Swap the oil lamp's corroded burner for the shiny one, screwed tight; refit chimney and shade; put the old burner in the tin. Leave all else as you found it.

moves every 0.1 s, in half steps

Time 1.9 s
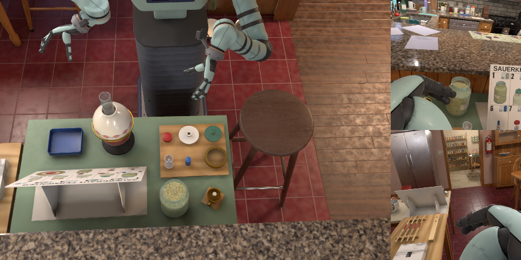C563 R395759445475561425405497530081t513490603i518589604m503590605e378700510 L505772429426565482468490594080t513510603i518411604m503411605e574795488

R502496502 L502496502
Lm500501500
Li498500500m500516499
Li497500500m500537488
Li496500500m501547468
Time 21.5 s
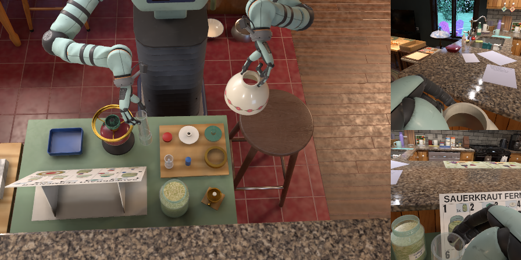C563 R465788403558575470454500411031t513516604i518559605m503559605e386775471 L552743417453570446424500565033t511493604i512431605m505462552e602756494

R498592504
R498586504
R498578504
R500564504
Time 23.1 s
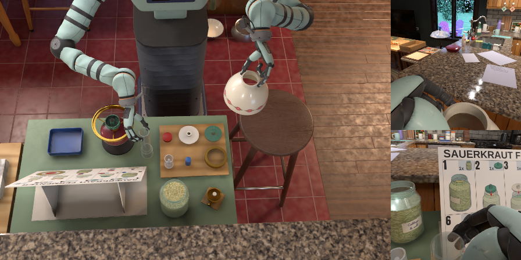C563 R465817403559575470454500411035t513514605i518561605m503561605e387790479 L552743417453570446424500565033t513493604i512431605m505462552e602756494

Rt500498500i500502500m500503500
Rt500495500i500506500m500507500
Rt500491500i500511500m500511500
Rt500493500
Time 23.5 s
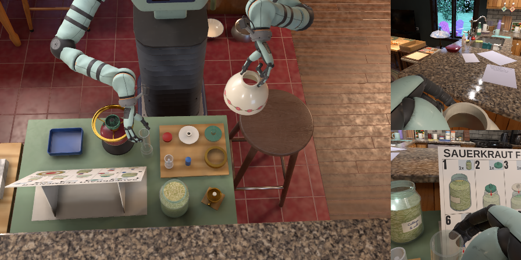C563 R465817403559575470454500411045t513509605i518567606m503567605e387790479 L552743417453570446424500565033t512493604i512431605m505462552e602756494

Ri500506500
hold
hold
Rt499500500
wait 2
R489462509
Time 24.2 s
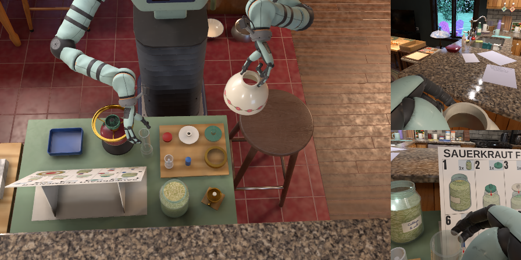C563 R465817403559575470454500411055t512505605i518573606m503573605e387790479 L552743417453570446424500565033t512493604i512431605m505462552e602756494

R476428515500502502500t500497500i500503500m500504500
R463426522505504509500t500495500i500505500m500506500e471452492 Lt501471495
R451440524510506517500m500505500
R443464525515508524500
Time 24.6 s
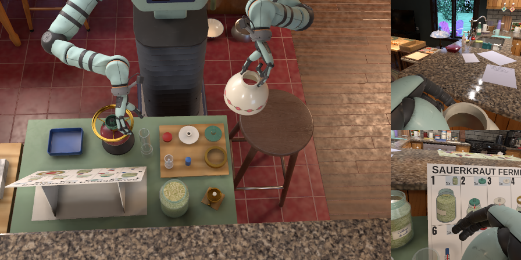C563 R456803407552580471451500413063t512501605i518577606m503578605e381781478 L552743417453570446424500565033t511493604i512431605m505462552e602756494

R440486527517510528500
R442498527518510530500
R442500527520510531500
R447502524522510531500
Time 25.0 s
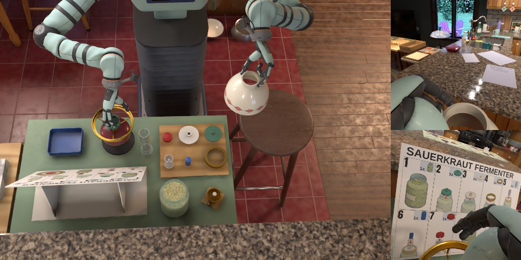C563 R443803413532592479445500417065t512500605i518578606m503578605e377773478 L552743417453570446424500565033t510493605i512431605m505462552e602756494

R455506519522512531500
R470514515522512531500
R485520508521510529500 Lt504471494
R496520503519508524500
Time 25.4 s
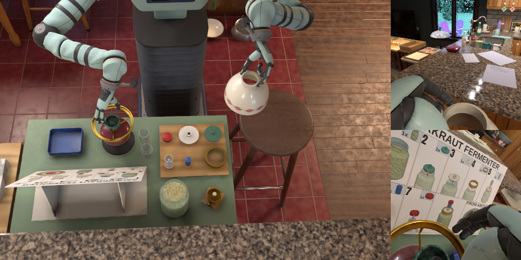C563 R435807416509599493438500421065t512500605i518578606m503578605e380769474 L552743417453570446424500565033t510493604i512431605m505462552e602756494

R500518502516508520500
R502508502
hold
R498498504500500502500
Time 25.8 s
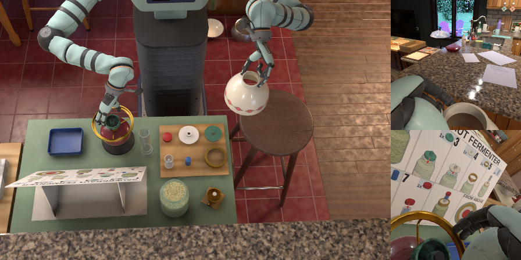C563 R435809416500600500435500424065t512500605i518578606m503578605e384768470 L552743417453570446424500565033t511493604i512431605m505462552e602756494

hold
R500496502500500500500
R500500502
R502518502
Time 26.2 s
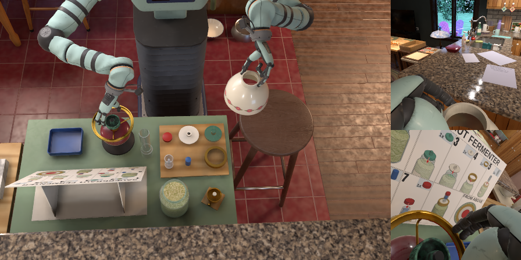C563 R435810416500600500435500424065t512500605i518578606m503578605e384769470 L552743417453570446424500565033t511493604i512431605m505462552e602756494

R502534502
R500536502
R500528502500500498500
R500516502
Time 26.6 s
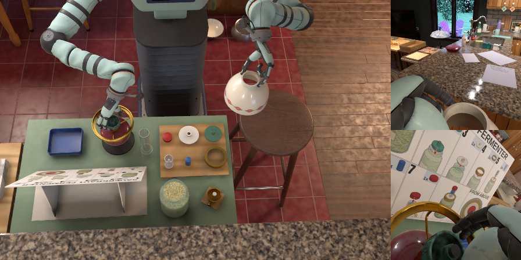C563 R435818416500600500435500424065t512500605i518578606m503578605e385773471 L552743417453570446424500565033t511493604i512431605m505462552e602756494

hold
Lt505471495
R500496504t500502500i500498500m500497500
Rt500504500i500496500m500495500
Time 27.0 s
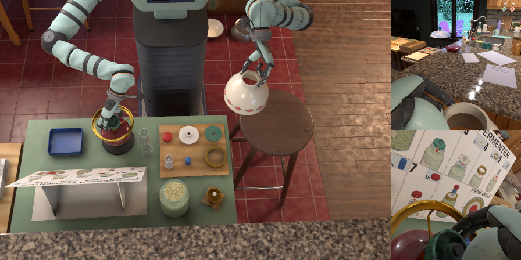C563 R436818416500600500435500424065t512500605i518578606m503578605e385774471 L552743417453570446424500565033t512493605i512431605m505462552e602756494

Rt500504500m500495500
Rt500504500i500496500m500495500
Rt500504500i500496500m500495500
Rt500504500i500496500m500495500
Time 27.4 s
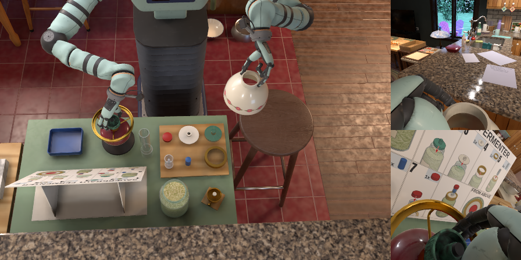C563 R436818416500600500435500424054t513505605i518572606m503571605e385774471 L552743417453570446424500565033t513493605i512431605m505462552e602756494

Rt500504500i500496500m500495500 Lt502471494
Rt500501500i500496500m500501500
Rt500507500m500498500
Rt501521498i499488499m500493499
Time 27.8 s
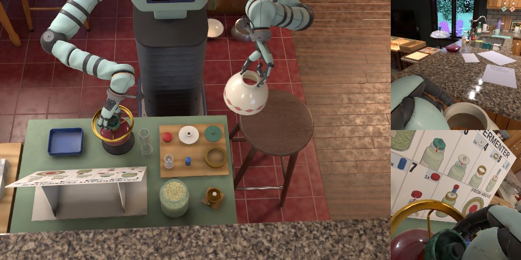C563 R435818416500600500435500424051t512507605i518570606m503570605e385774471 L552743417453570446424500565033t513493605i512431605m505462552e602756494

Rt502533493i499480497m500488498
Rt503535491i499478495m500487497
Rt504536490i499476495m501486497
Rm501485497
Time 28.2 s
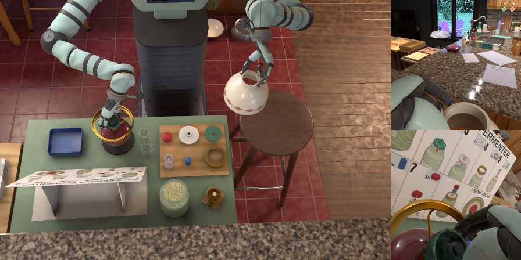C563 R436818416500600500435500424047t512509605i518569605m503569605e385774471 L552743417453570446424500565033t513493604i512431605m505462552e602756494

hold
hold
hold
R500500502500496500500
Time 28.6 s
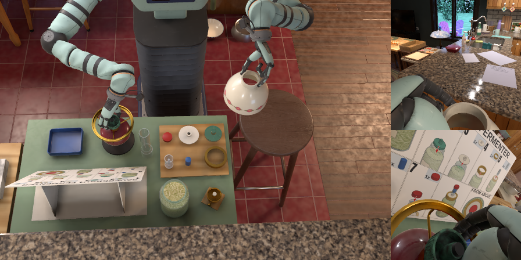C563 R436818416500600500436500423047t512509605i518569605m503569605e385774471 L552743417453570446424500565033t513493604i512431605m505462552e602756494

R500502502500490500500 Lt501471495
R500502502500484500500
R500502502500476500500
R500502502500474500500
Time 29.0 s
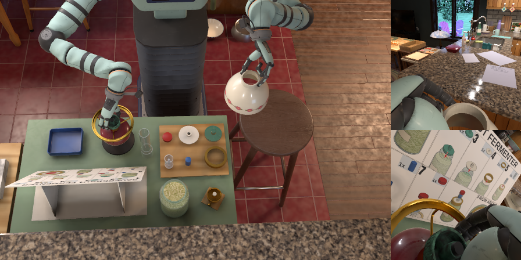C563 R435818416500600500447500415047t517509605i517569605m502568605e383774473 L552743417453570446424500565033t511493605i512431605m505462552e602756494

R502502500500474500500
R502502500500472500500t497535490m501488497
R502502502500470500500t495536490i501476495
R504502502500470500500
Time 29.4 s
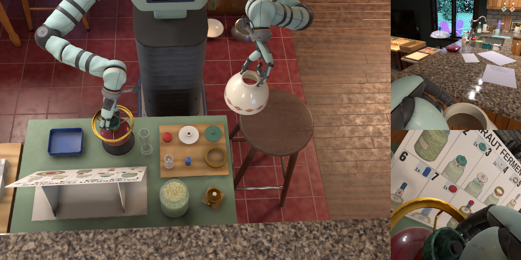C563 R435819416500600500464500407046t520510605i516569605m502567605e379774476 L552743417453570446424500565033t511493605i512431605m505462552e602756494

R504502502500468500500t491535490m502489497
R504502502498466498500
R504502502498466498500t490535490m503489497
R502502502500476500500
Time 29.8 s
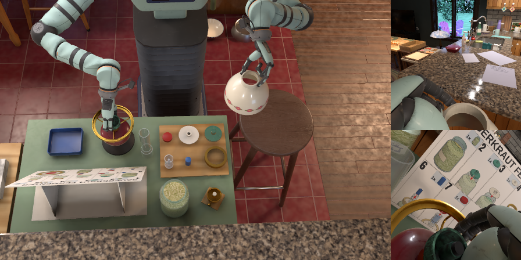C563 R435818416500600500486500401047t513509605i518569605m503568605e375773479 L552743417453570446424500565033t511493605i512431605m505462552e602756494

Lt504471494
hold
R498502504
R498502504500492500500t504535491i498477495m500485497
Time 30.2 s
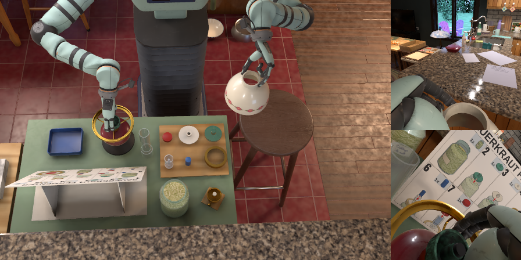C563 R436819416500600500489500401047t507510604i519569605m504570605e375773480 L552743417453570446424500565033t511493604i512431605m505462552e602756494

R496502503502456500500
R496502503502418500500
R496502503500400500500t505535491
R496500503500396498500
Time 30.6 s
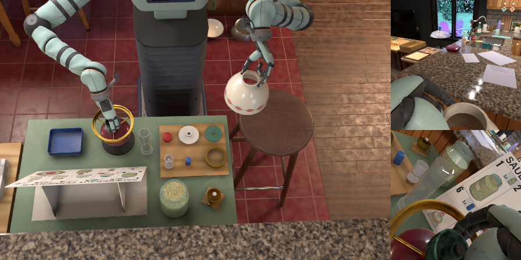C563 R436819416499600500548501412047t508510604i519569605m504570605e369770485 L552743417453570446424500565033t511493604i512431605m505462552e602756494

R496500503500396498500
R496500502500396500500t506535491
R496498502500396500500
R498498502502396498500
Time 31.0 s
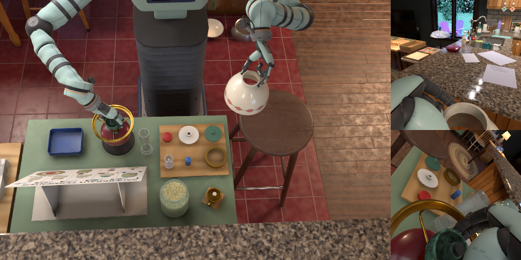C563 R435818416499600500596501472047t511510604i519569605m504569605e371770482 L552743417453570446424500565033t511493604i512431605m505462552e602756494

R498498502502396498500
R498498502500396500500
R500496504500396500500
R500496504500396500500
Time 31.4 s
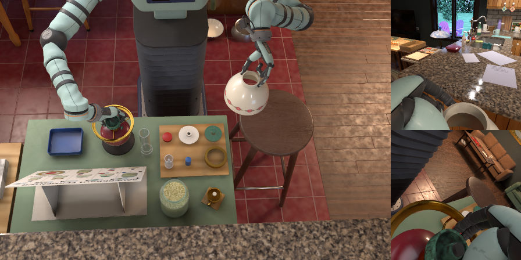C563 R435818416501600500587499549047t511509604i518569605m504569605e385771470 L552743417453570446424500565033t511493604i512431605m505462552e602756494

R500496502500394502500
R500496504500402502500
R500496504500440502500t505535490
hold
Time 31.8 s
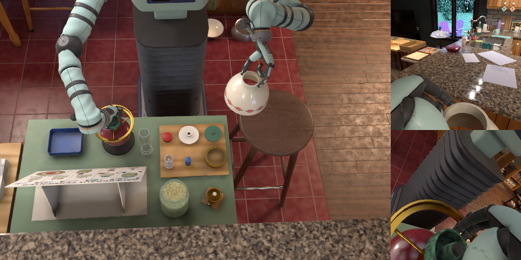C563 R436818416500600500548500588047t512509604i518569605m504569605e401768462 L552743417453570446424500565033t511493604i512431605m505462552e602756494

R498496504500496500500
hold
hold
R498496504500504502500t503528494i499482497m500489497
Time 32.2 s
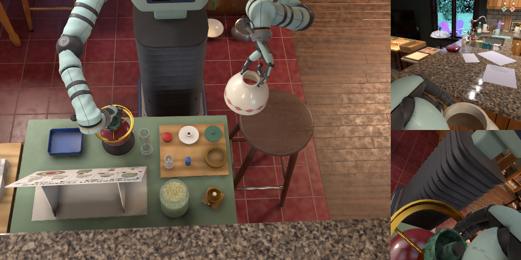C563 R436818416500600500547500588047t513509604i518569605m504569605e402768461 L552743417453570446424500565033t511493604i512431605m505462552e602756494

R498496504500506500500t501510499i500494499m500496499
R498494504500504500500t500499500i500501500m500501500
R500492504t500499500i500501500m500501500
R500490502t501499500i500502500m500502500
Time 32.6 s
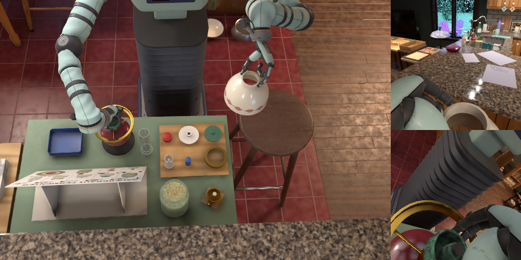C563 R435818416500600500550500587052t512507604i519571605m503571605e401768462 L552743417453570446424500565033t511493604i512431605m505462552e602756494

R500490502500508500500t501498500i500502500m500502500
R502492504500542500500t501494500i500505500m500505500
R500496504500578500500t500492500i499510500m500509500
R498498504498594498500t500494500i499507500m500506500
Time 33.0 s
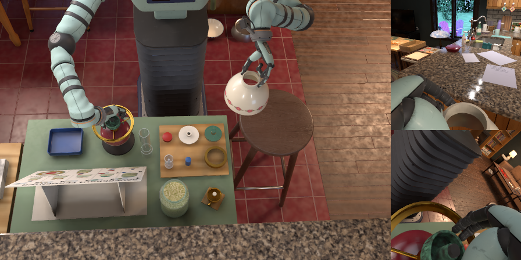C563 R436817416499600500580500560065t513501604i518579605m503578605e394769465 L552743417453570446424500566033t511493604i512431605m505462552e602756494

R498498504498598498500t500498500i499502500 Lt505471495
R498498504500598498500i500498500
R500496502500596498500
R500496502498598498500e440488549
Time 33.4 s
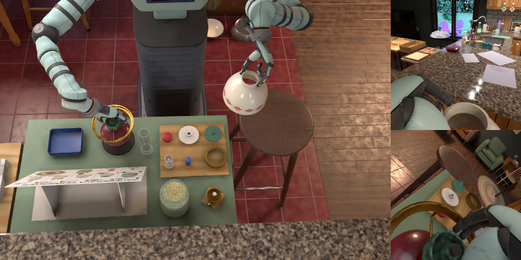C563 R435817416499600501600501490066t513500604i518578605m503579605e377771477 L552743417453570446424500565033t513493605i512431605m505462552e602756494

R500498502498598500500 Lt502471494
R500498504498596498500
R500496504498596498500
R502496504498598498500
